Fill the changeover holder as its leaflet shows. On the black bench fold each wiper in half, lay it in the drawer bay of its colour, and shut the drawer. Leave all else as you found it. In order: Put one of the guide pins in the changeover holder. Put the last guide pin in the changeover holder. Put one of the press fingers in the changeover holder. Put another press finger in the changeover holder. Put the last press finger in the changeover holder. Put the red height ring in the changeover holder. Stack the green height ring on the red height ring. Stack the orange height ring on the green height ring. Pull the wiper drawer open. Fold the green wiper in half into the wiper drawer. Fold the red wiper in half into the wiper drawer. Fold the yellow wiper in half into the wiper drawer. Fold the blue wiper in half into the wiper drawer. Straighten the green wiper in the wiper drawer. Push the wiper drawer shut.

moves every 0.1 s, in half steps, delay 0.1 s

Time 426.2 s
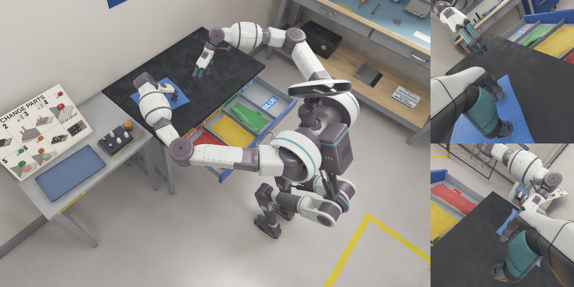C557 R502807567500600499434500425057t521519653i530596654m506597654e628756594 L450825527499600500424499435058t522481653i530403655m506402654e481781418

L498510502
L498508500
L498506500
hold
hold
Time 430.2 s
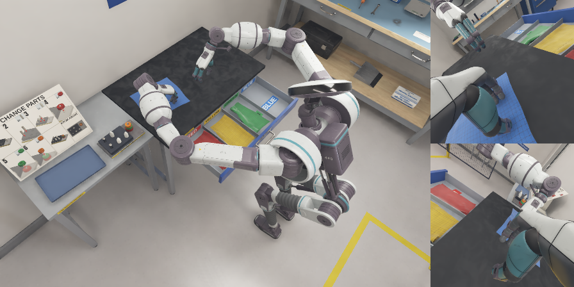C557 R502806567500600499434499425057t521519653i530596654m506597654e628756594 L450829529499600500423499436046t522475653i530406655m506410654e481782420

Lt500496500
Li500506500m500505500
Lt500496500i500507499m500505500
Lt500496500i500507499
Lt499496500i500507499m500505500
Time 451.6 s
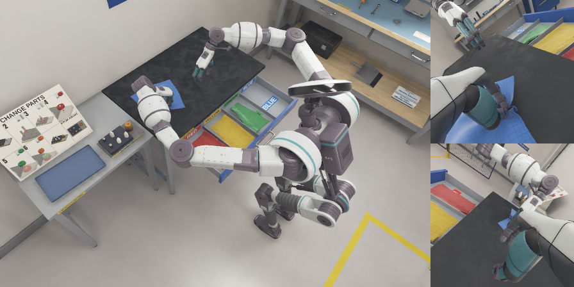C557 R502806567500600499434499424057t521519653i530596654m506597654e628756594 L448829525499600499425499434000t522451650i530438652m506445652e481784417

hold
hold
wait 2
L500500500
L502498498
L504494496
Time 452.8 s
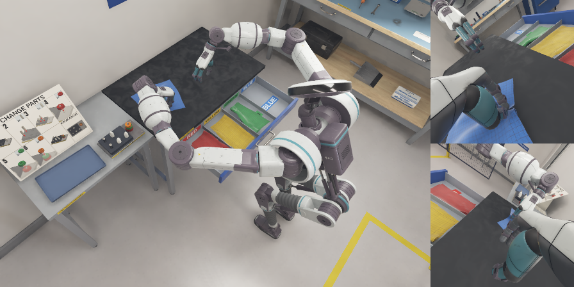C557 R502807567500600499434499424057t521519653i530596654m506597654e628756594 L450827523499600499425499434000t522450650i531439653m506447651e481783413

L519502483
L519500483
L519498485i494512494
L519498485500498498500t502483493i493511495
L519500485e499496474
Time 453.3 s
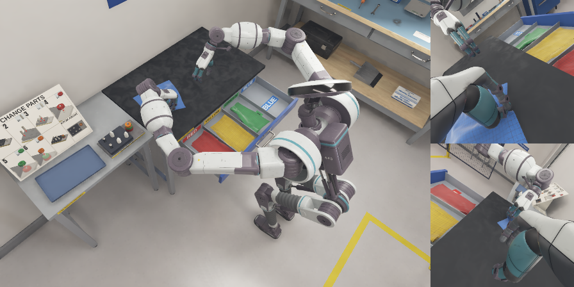C557 R502807567500600499434499424057t521519653i530596654m506597654e628756594 L455827519499600500425499433000t522448650i536441652m506446651e480785406

L519502483i496514493
L519500483500498500500i497516492
L515500489
L506500494i494512494
Li493511495
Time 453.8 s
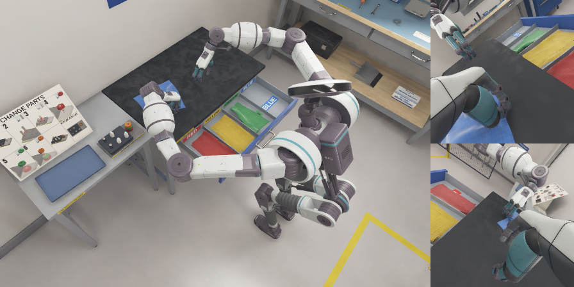C557 R502807567500600499434499424057t521519653i530596654m506597654e628756594 L460827515499600500427499432000t522447649i536442652m506446651e480785399

hold
Lt503486495m501502499
L500496500t501500499i498500498m499490502
L500492500t500522503i499478502m498469506
L500488500500502500500t499534503i501468502m498461504
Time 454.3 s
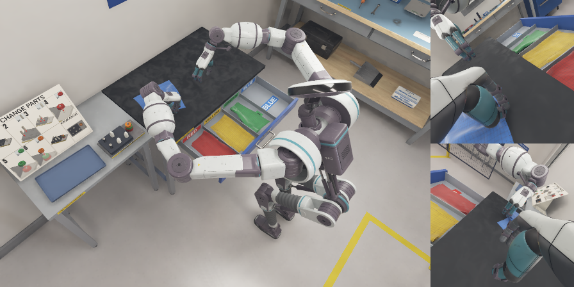C557 R502807567500600499434500424057t521519653i530596654m506597654e628756594 L460827514499600500427500432000t521447650i532438654m506444652e480785399

L500486500t499532503i501473502m500473502
L498482502500502500500t499518501i499481500m501484499
L498480502500502500500t500506500m501493499
L496482504498504500500
L494486504t501500500
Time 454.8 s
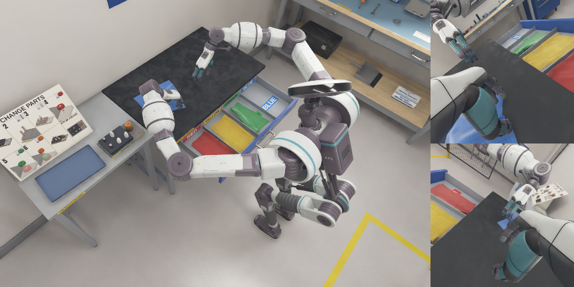C557 R502807567500600499434500424057t521519653i530596654m506597654e628756594 L460823515500600500425500433055t520481653i531405655m505405655e480783400

L492490508i499500500
L490494508t501499501m501500500
L487496511
L485498513i500501499
L485500513
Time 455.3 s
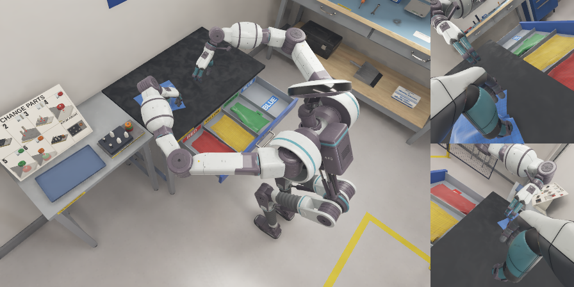C557 R502807567500600499434500424057t521519653i530596654m506597654e628756594 L457820516500600499425499434057t521480653i530403655m506403655e480782404

L483500513
L483500513
L485500513
L485500513e499490520
L485500513
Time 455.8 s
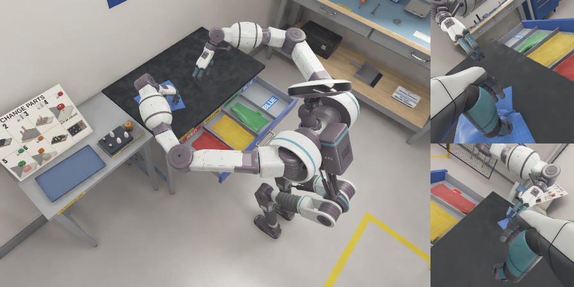C557 R502807567500600499434500424057t521519653i530596654m506597654e628756594 L453820520500600499425499434056t521480653i530404654m506403655e480782410

L485500513
L488500509
L492500508
L496500506
hold
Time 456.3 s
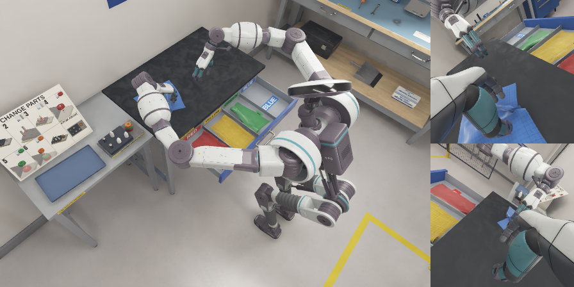C557 R502807567500600499434500424057t521519653i530596654m506597654e628756594 L450820523500600499425499434056t521480653i530404654m506403655e480780414

hold
L500502500t500501500
L500506500500502500500t500504500i500496501m500496500
L502510502t500508500i500492501m500493500
L502514502500502500500t500508500i500492500m500492500
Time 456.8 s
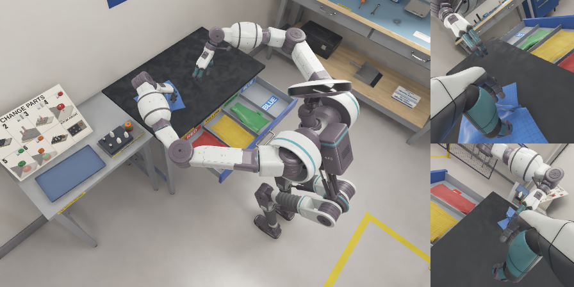C557 R502807567500600499434500424057t521519653i530596654m506597654e628756594 L450821523499600499424499435060t521482653i530402655m506402655e480781415

L502518502500502500500
L502518502502504500500
L502518504
L502514502500502500500
L502512502
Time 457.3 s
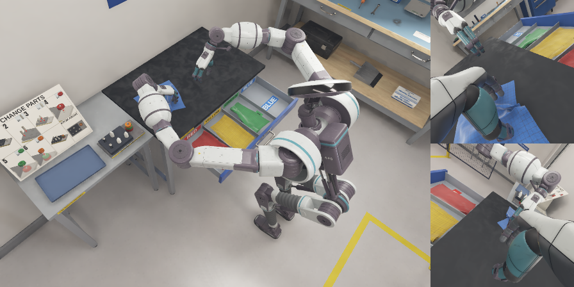C557 R502807567500600499434500424057t521519653i530596654m506597654e628756594 L450826524499600500423500437073t521488653i530396655m506395655e481783415

L502508502500502500500
hold
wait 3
L500502500
L500504500
L500506500
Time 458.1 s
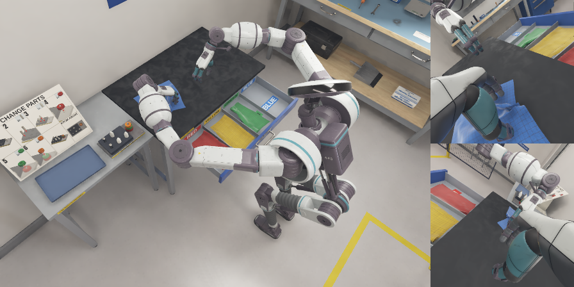C557 R502807567500600499434499424057t521519653i530596654m506597654e628756594 L451827524500600500422500437073t521488653i530396655m506395655e481784416

L500506500
L500506498
L500508498
L500508500
L500508500
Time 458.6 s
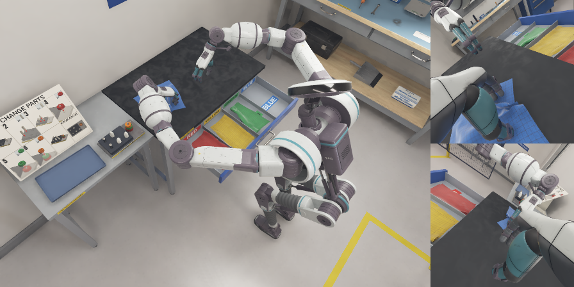C557 R502807567500600499434499424057t521519653i530596654m506597654e628756594 L451829524499600500422500437073t521488653i530396655m506395655e481785416

L500500500
hold
hold
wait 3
Lt500497500i500502500m500502500
Lt500493500i500505500m500505500
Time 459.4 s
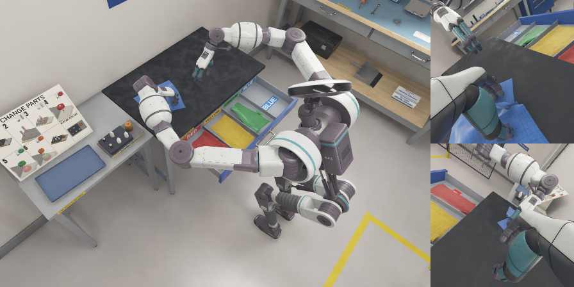C557 R502807567500600499434499424057t521519653i530596654m506597654e628756594 L451829524500600500422500437073t521489653i530396655m506395655e481785416

hold
Li500505500m500505500
Lt500497500i500505500m500505500
Lt500497500i500505500m500506500
L500502500t500497500i500505500m500506500
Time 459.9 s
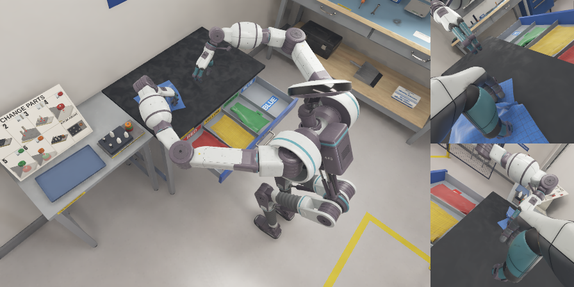C557 R502807567500600499434499424057t521519653i530596654m506597654e628756594 L451829524500600500422500437059t521482653i530403655m506401655e481785416

L500504500t500496500i500505500m500506500
Lt500496500i500505500m500506500
Lt500496500i500505500
Lt500495500i500505500m500506500
L500506500i500505500m500506499
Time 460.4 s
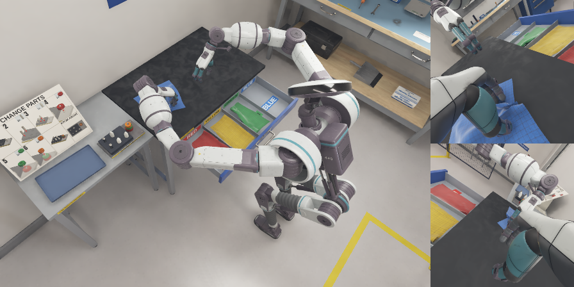C557 R502806567500600499434499424057t521519653i530596654m506597654e628756594 L451829524499600500422500437049t521479654i530410655m506408655e481785416

Lt500494499i500505500m500506499
L500504500t500494499i500505500m500506499
Lt501494500i500505500m500505500
Lt500495500i500506500m500505500
L498504498t500496500i500506499m500504500
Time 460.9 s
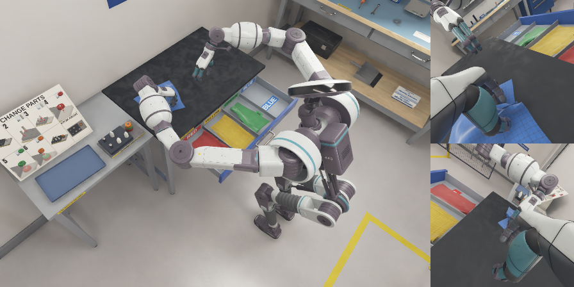C557 R502807567500600499434499425057t521519653i530596654m506597654e628756594 L451829525500600500422500437036t521473653i530416655m506416654e481785416

Lt500495500i500507500m500505500
Lt500495500i500507500m500505500
Lt501495500m500505500
Lt500494500i500508499m500505500
Lt500495500i500509499m500505500
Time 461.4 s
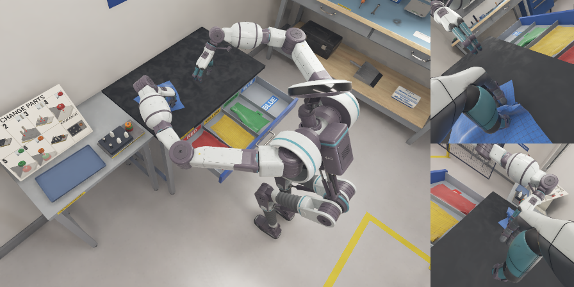C557 R502806567500600499434499425057t521519653i530596654m506597654e628756594 L451829524500600500422500437024t521467653i530422656m506423655e481785416

Lt500495500i500503499m500505500
Lt500495500m500505500
Lt500495500m500505500
Lt500494500m500506500
Lt500494500m500506500
